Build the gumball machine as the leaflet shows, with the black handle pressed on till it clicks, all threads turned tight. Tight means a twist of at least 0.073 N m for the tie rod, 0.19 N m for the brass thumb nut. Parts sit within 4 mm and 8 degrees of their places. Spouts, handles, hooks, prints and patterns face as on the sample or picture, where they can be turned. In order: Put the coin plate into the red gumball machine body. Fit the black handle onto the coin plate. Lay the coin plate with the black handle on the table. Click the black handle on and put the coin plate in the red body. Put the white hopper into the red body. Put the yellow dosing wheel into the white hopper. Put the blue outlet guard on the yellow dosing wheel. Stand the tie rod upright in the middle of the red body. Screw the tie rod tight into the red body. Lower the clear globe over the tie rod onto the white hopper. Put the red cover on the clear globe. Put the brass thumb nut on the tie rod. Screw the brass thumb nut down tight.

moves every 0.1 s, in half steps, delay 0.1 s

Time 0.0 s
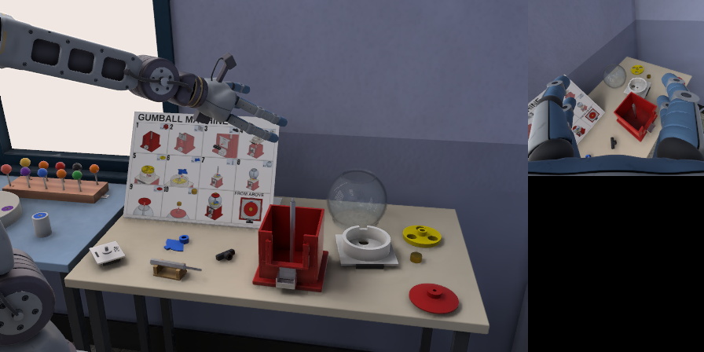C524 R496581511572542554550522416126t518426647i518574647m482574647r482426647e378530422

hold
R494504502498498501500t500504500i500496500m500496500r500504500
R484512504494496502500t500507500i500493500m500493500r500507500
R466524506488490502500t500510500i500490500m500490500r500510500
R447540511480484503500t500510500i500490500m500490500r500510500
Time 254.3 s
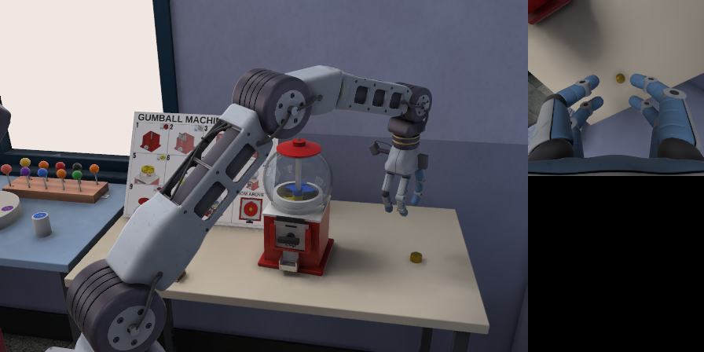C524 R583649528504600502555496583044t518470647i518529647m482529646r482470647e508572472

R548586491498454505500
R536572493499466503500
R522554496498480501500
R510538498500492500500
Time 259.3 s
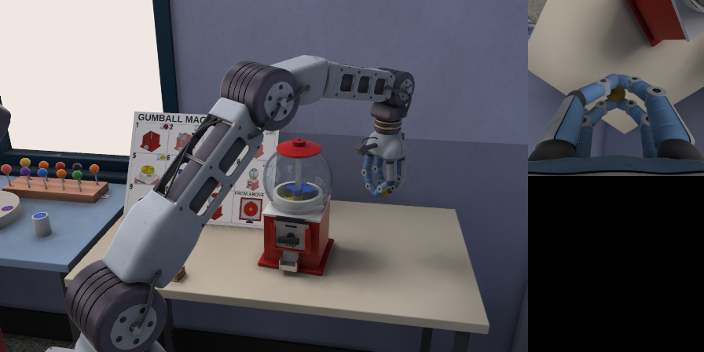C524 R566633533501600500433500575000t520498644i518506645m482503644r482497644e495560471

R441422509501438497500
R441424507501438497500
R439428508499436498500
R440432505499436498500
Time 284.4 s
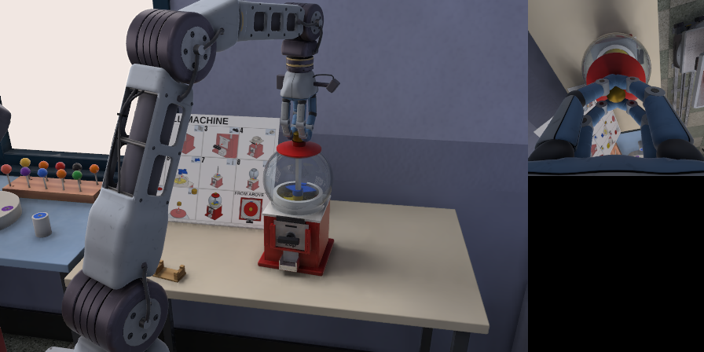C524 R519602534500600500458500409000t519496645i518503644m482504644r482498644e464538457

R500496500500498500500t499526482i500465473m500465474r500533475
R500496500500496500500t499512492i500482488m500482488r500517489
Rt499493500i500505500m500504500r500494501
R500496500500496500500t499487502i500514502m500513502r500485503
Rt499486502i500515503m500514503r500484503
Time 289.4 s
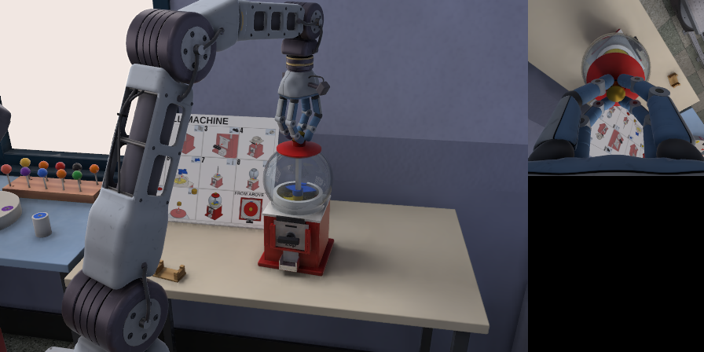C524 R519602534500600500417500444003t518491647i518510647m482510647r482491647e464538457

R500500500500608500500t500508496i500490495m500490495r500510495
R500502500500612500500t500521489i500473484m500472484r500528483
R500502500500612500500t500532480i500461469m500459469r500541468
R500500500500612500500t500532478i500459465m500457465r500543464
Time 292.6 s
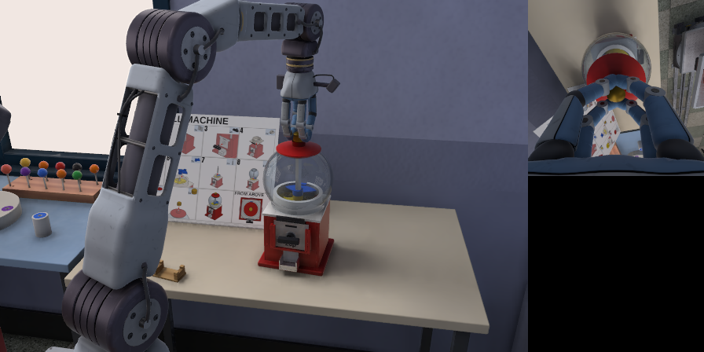C524 R519602534500600500458500409000t519497645i518504645m482504645r482498645e464538457

hold
Rr500539468
Rt499520487i500469479m500470479r500529479
R500498500500498500500t499502497i500492494m500492494r500506495
R500498500500496500500t499488501i500511501m500510501r500487501
R500498500500492500500t499487502i500513502m500513502r500485502
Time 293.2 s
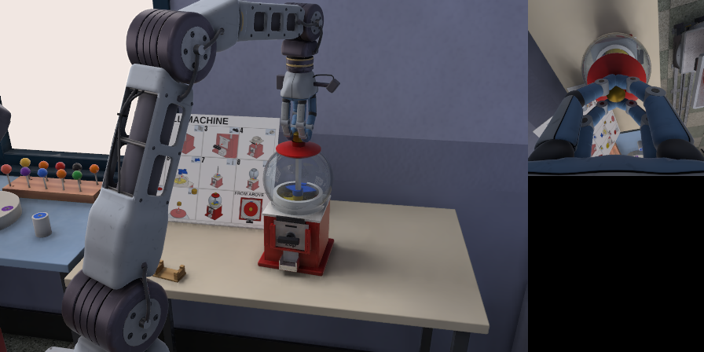C524 R519602534500600500459500409000t519496644i518504645m482504645r482497645e464538457

R500496500500476500500t499487502i500514502m500514502r500485502
R500498500500454500500i500512502m500511502r500488502
R500502500500426500500t500498500i500504500m500503500r500496500
R500502500500402500500t500501500i500499500r500501500
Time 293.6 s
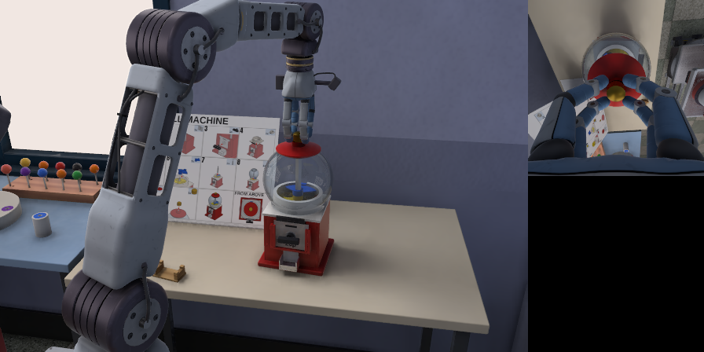C524 R519602535500600500481500402021t518482646i518519647m482518647r482481647e464538457

R500500500498390501500i500498500r500502500
R500500500498388501500m500499500
R500500500501388502500m500499500
R499500498501388502500
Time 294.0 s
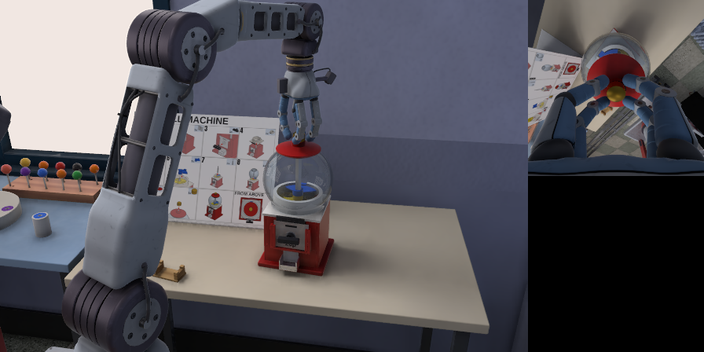C524 R519602534500600500561500421018t518483646i518517647m482518647r482483647e464538458

R500500500500390500500
R500500500500390500500
R500500500500388500500
R500500500501388502500
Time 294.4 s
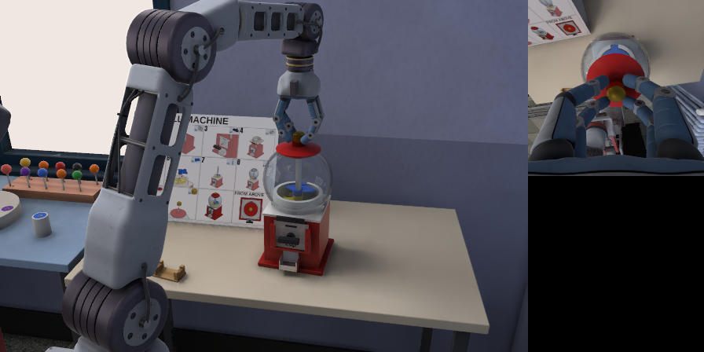C524 R519602534500600500599500487018t518483646i518517647m482517646r482483647e464538457

R500500500501388502500
R502500499500388500500
R500500500500388500500
R500500500500388500500
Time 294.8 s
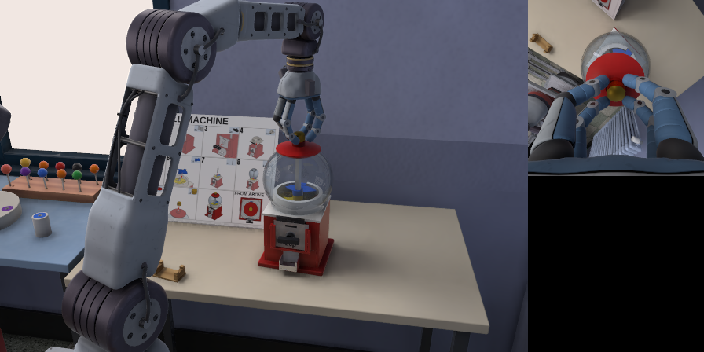C524 R519602534500600500579500561018t518483646i518517647m482517646r482483647e464538457

R500500500500388500500
R500500500500388500500
R500500500500388500500
R500500500500388500500
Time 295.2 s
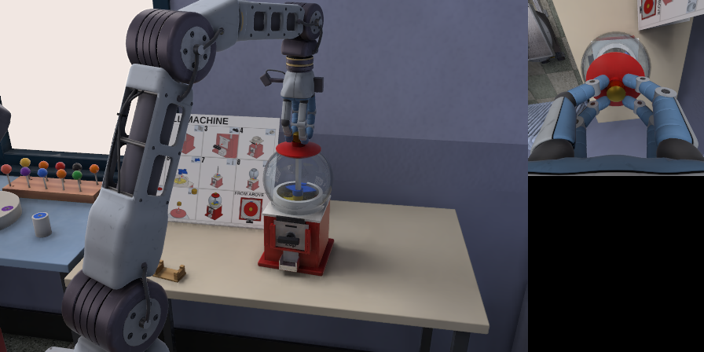C524 R519602534500600500513500599018t518483646i518517647m482517646r482483647e464538457

R500500500500388500500
R500500500498388501500
R500500500498388501500
R500500500500388500500
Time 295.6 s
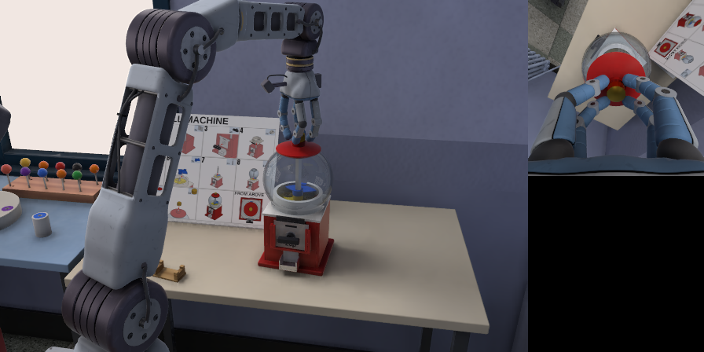C524 R519602534500600500447500585018t518483646i518517647m482517646r482483647e464538457

R500500500501388502500
R500500500500388500500
R500500500500390500500
R500500500500390500500
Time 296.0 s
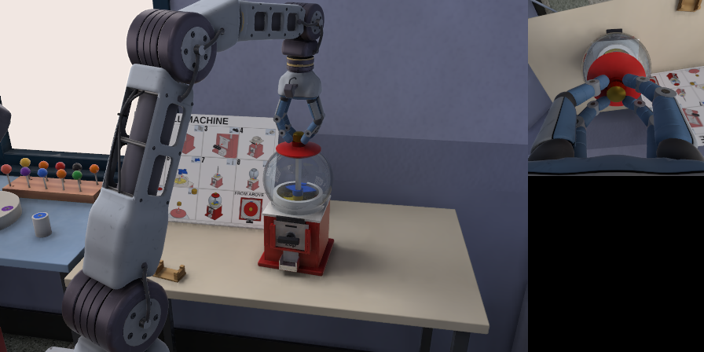C524 R519602534500600500401500513018t518483646i518517647m482517646r482483647e464538457

R500500500500388500500
R500500500500390500500
R500500500500410500500
R500500500500434500500
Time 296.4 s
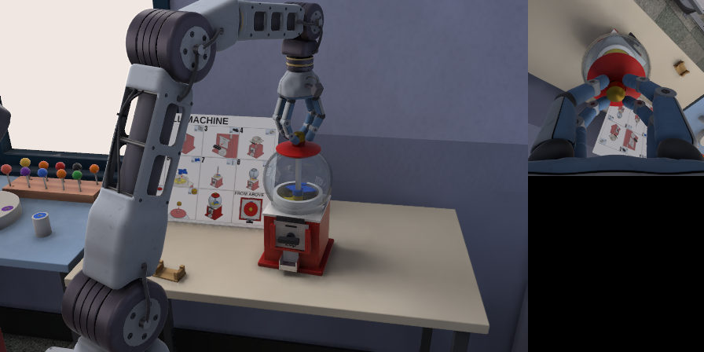C524 R519602534500600500414500449018t518483646i518517647m482517646r482483647e464538457

R500500500500464500500
R500500500500486500500
hold
hold
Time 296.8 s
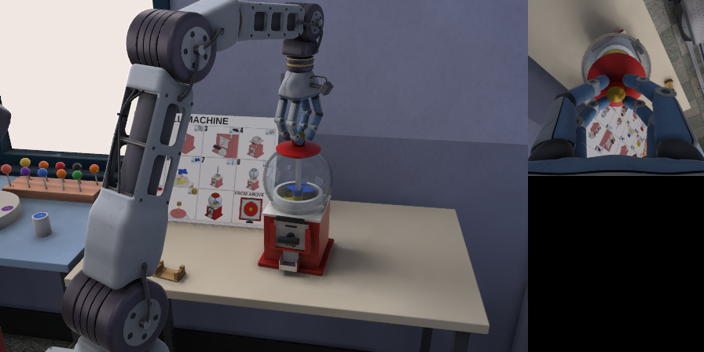C524 R519602534500600500428500431018t518483646i518517647m482517646r482483647e464538457

R500500500500502500500t500501500i500498500m500499500r500502500
R500498500500504500500t500504500i500495500m500495500r500505500
Ri500495500r500505500
R500498500500504500500t500504500i500494500m500495500r500505500
Rt500504500i500494500m500495500r500505500
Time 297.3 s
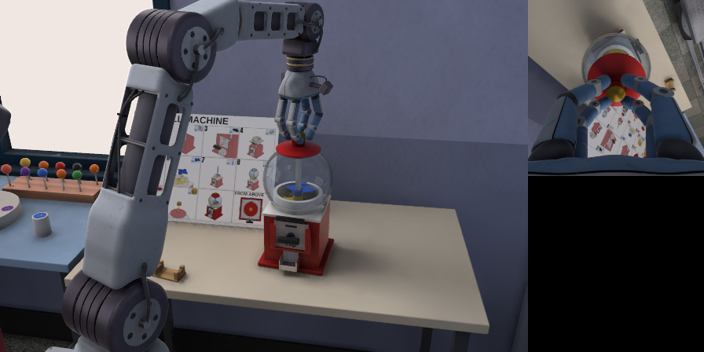C524 R519602534500600500427500432012t518486646i518514647m482514647r482486647e464538457

R500500500500506500500t500504500i500494500m500495500r500505500
R500500500500524500500t500504501i500494500m500495500r500505500
R500500500500546500500t500502501i500495500m500499500r500506500
R500500500500574500500t500507497i500489495m500489495r500511495
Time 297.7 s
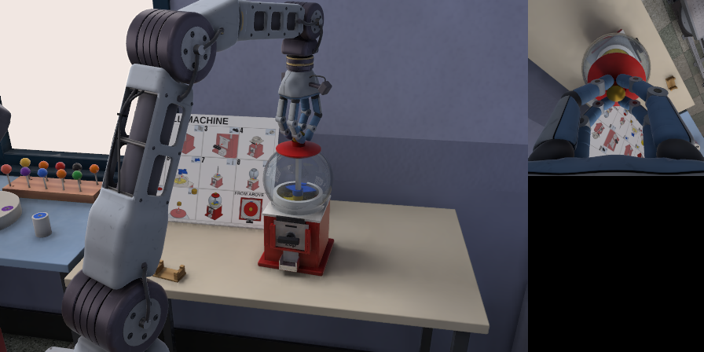C524 R519602534500600500422500438002t518490647i518508647m482510647r482491647e464538457

R500500500500596500500t500520489i500472483m500470483r500528483
R500500500500606500500t500531480i500459468m500458469r500540469
R500498500500610500500t500530479i500459465m500457465r500542465
R500498500500610500500i500460466m500459467r500540467
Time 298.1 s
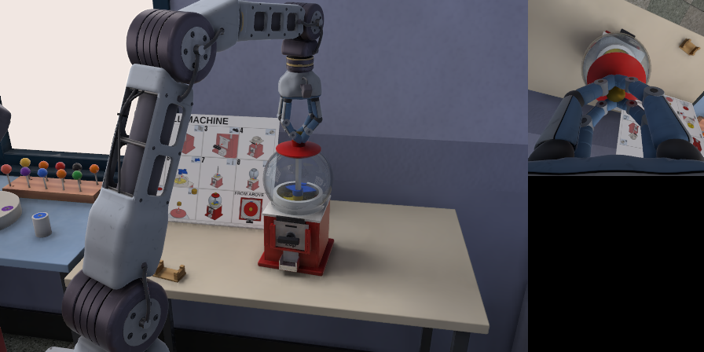C524 R519602534500600500400500503000t519495645i518502645m482504645r482497645e464538457

R500496500500610500500
R500496500500610500500
R500496500500606500500
R500498500500588500500
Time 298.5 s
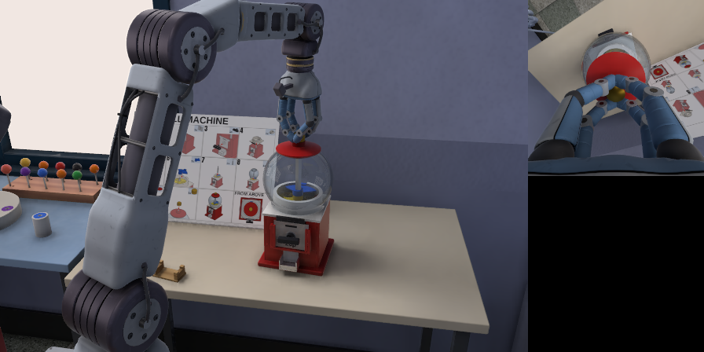C524 R519602535500600500424500565000t519495645i518502645m482504645r482497645e464538457

R500498500500566500500
R499496498500536500500
hold
R500498500500502500500
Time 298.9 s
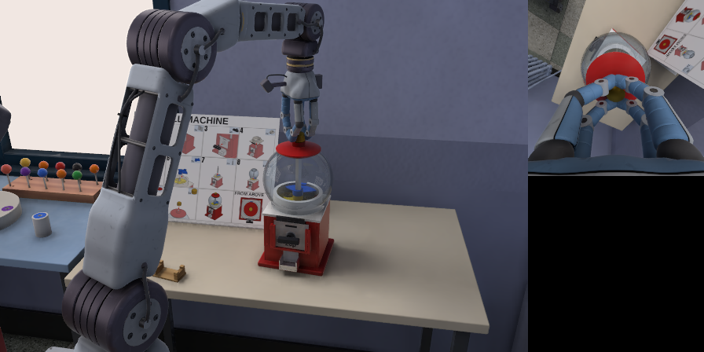C524 R519602534500600500463500593000t519496645i518502645m482504645r482497645e464538457

R500498500
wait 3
R499496498
hold
Rt499528481
hold
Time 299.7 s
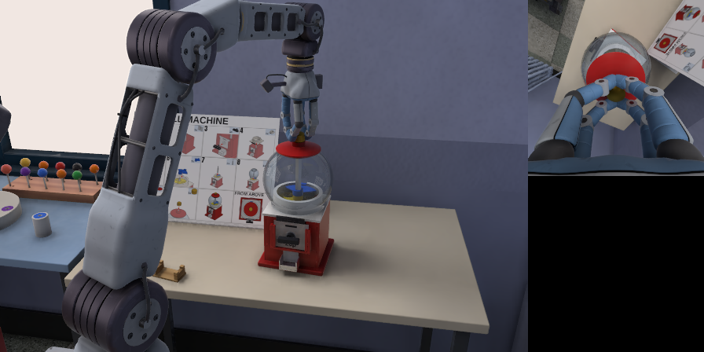C524 R519602534500600500464500593000t519496644i518503645m482504645r482497645e464538457

R500496500
hold
R500496500500512500500
R500496500500532500500
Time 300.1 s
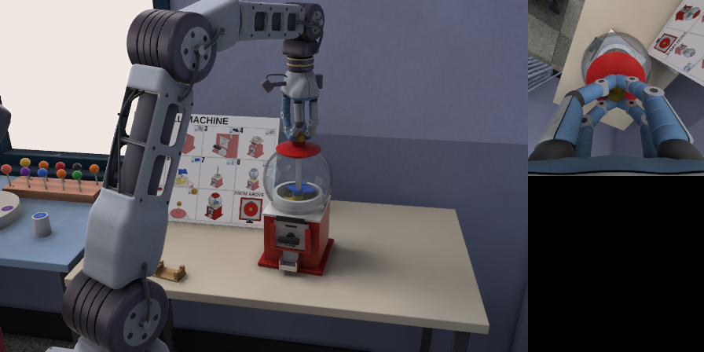C524 R519602534500600500464500593000t519496644i518503645m482504645r482497645e464538457

R500496500500560500500
R500496500500588500500
R500496500499604498500t499523485i500464473m500464474r500535474
R499496498499610498500t499519488i500469478m500469479r500530479
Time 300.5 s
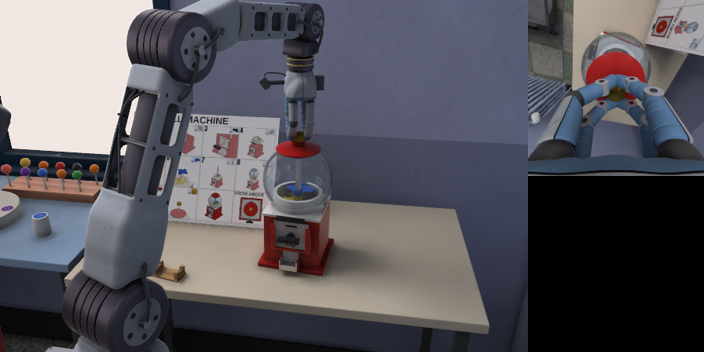C524 R519602534500600500511500599000t519496645i518503646m482504645r482497645e464538457

R500496500500612500500
R500496500500612500500
R500496500500612500500
R499496498500612500500t499521487i500467476m500467477r500532477
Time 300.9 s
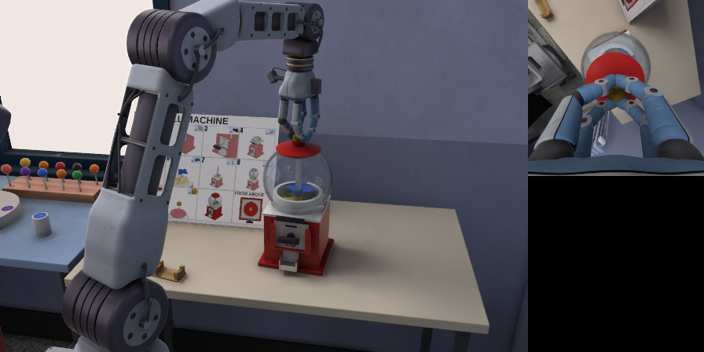C524 R519602534500600500577500563000t519496645i518503646m482504646r482497645e464538458

R500496500500602500500
R500496500500580500500t499520488i500469478m500469478r500531479
R500496500500552500500
Rm500469479
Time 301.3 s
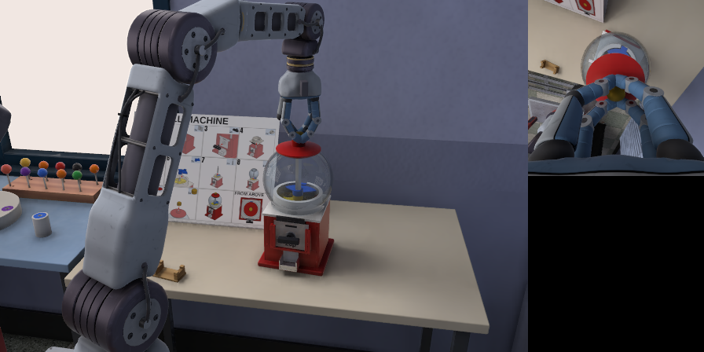C524 R519602534500600500600500509000t519496645i518503646m482504646r482497645e464538458

hold
hold
hold
hold
hold
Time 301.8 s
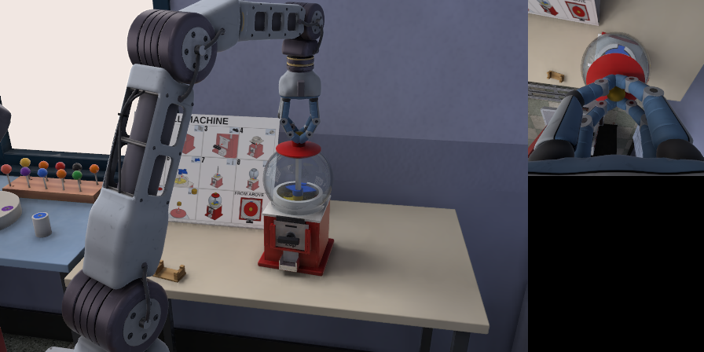C524 R519602534500600500600500499000t519496645i518503646m482504646r482497645e464538458

hold
R500494500500522500500
R500494500500548500500
R500496500499578498500
R500496500499598498500t499523486i500465474m500465475r500534475
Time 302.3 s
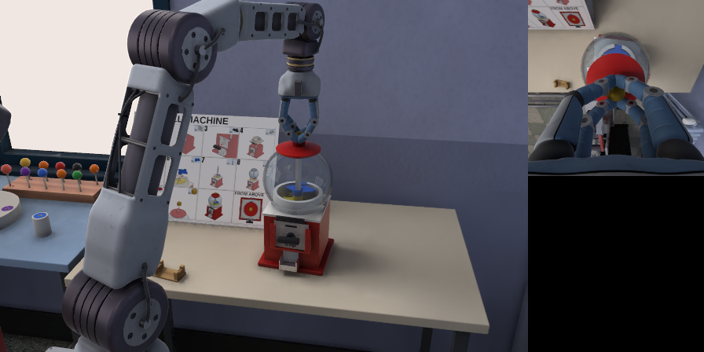C524 R519602534500600500597500477000t519496645i518503646m482504646r482497645e464538458

R500496500502608499500t499525484i500463471m500463472r500536472
R500496500502612499500m500463472
R499496498500612500500
R500494500500612500500t499526483i500462469m500462470r500537471
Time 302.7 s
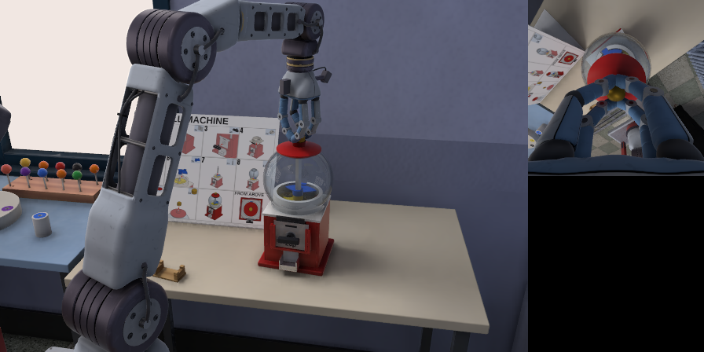C524 R519602534500600500547500412000t519495645i518503646m482504646r482497645e464538457

R500496500500612500500t499527482i500461468m500461469r500538470
R500496500499608498500
R500496500499590498500
R500496500500568500500
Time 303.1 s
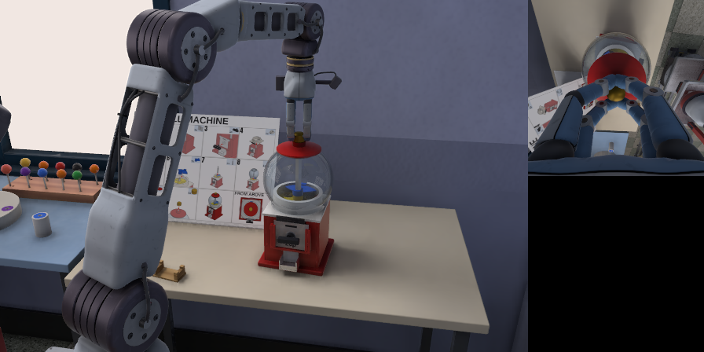C524 R519602534500600500483500401000t519495645i518503646m482505646r482497645e464538457

R499496498500538500500t499528481i500459466m500458466r500539468
Rt499529480i500458465m500457465r500540467
hold
Ri500458464r500540466
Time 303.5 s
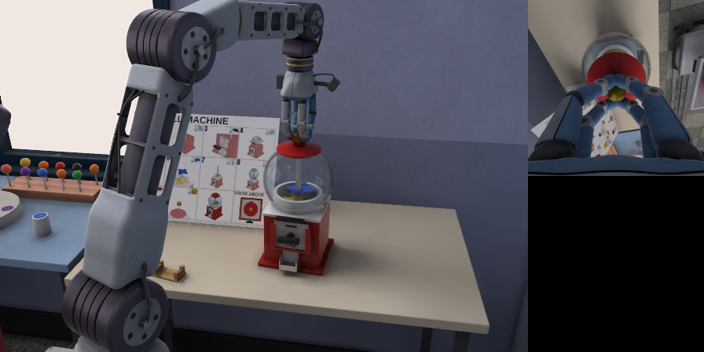C524 R519602534500600500461500408000t519495645i518503646m482506646r482497645e464538457

Ri500459465m500458466r500540467
Rt499521487i500469476m500468477r500530478
R500496500500498500500t499503497i500492493m500491493r500507494
Rt499490501i500511500m500509500r500488501
R500494500500498500500t499489502i500514501m500512501r500486502
R500494500500498500500t500488502i500516502m500512502r500484503
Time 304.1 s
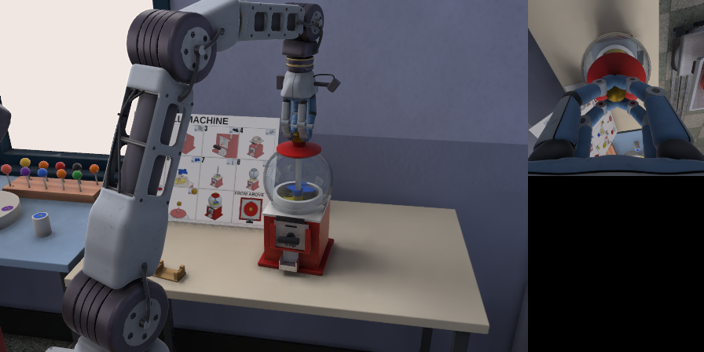C524 R519602534500600500462500407003t518488646i518507645m482511645r482492645e464538457

R500496500500494500500t500494501i500515502m500508501r500486502
R500502500500476500500t500498500i500506501m500503501r500495501
R499502498500452500500i500500501r500500501
R500502500500424500500t500501500i500498500m500499500r500502500
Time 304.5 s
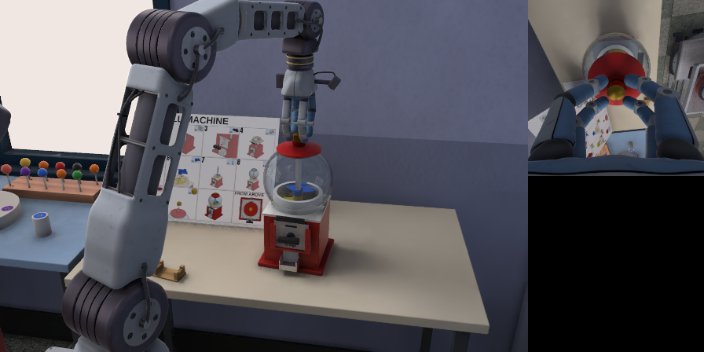C524 R519601534500600500473500404022t518482647i518520647m482518647r482480647e464538457

R500500500500402500500i500498500
R500500500500390500500
R500500500500388500500i500499500r500501500
R500500500500388500500
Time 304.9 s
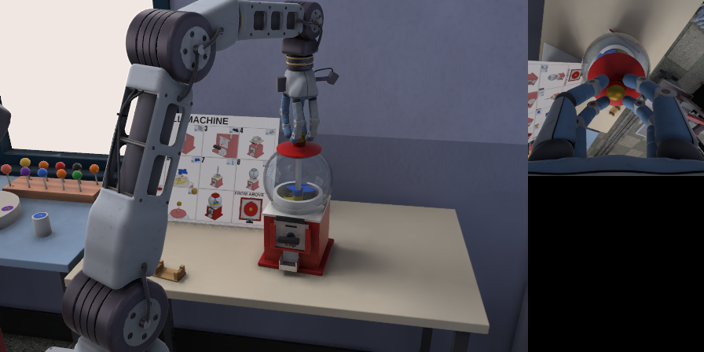C524 R519601534500600500540500408019t518483647i518518647m482517647r482482647e464538457

R500500500501388502500
R500500500499386503500
R500500500500386500500
R500500500500388500500
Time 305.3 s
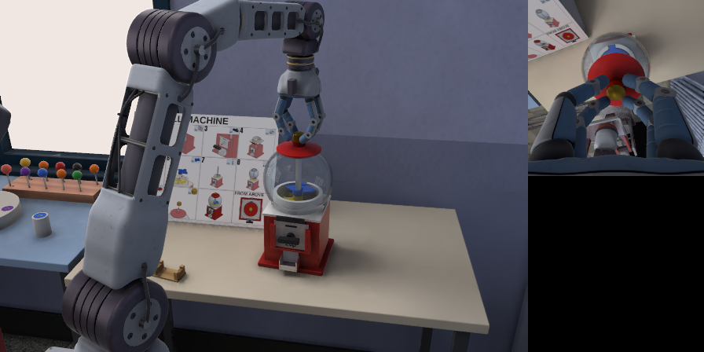C524 R519601534500600500593500464018t518483647i518517647m482517647r482483647e464538457

R499500498500388500500
R500502500500388500500
R500500500500386500500
R501500502500386500500
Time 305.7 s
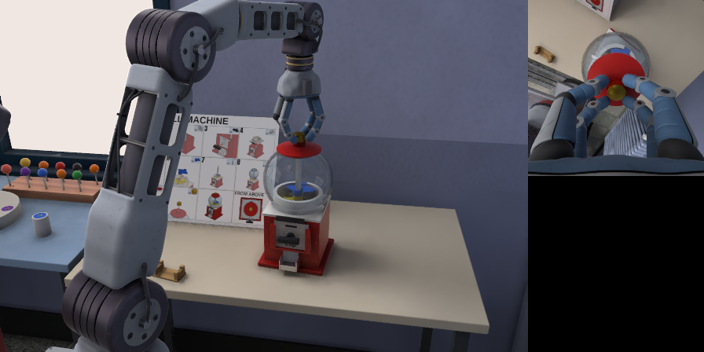C524 R519602534500600500587500550018t518483647i518517647m482517647r482483647e464538457

R500500500500390500500
R500498500500410500500
R500498500498434501500
R500500500498464501500
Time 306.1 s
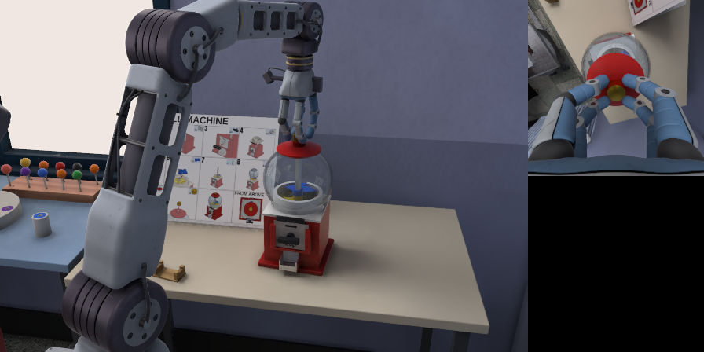C524 R519601534500600500540500592018t518483647i518517647m482517647r482483647e464538457

R500502500500486500500
hold
hold
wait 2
R500502500
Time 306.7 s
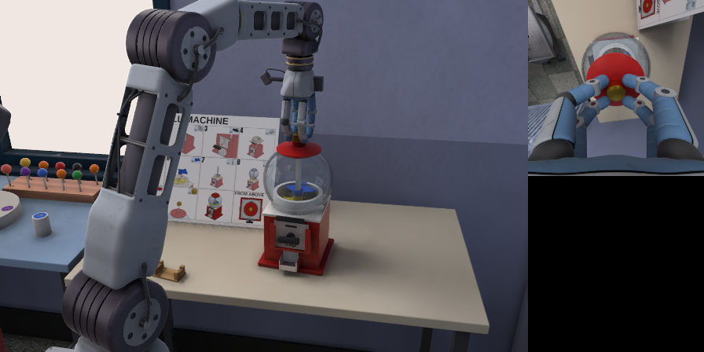C524 R519602534500600500534500594018t518483647i518517647m482517647r482483647e464538457

hold
R500502500
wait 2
Rt500503500i500496500m500496500r500504500
R500500500500502500500t500505500i500495500m500495500r500506500
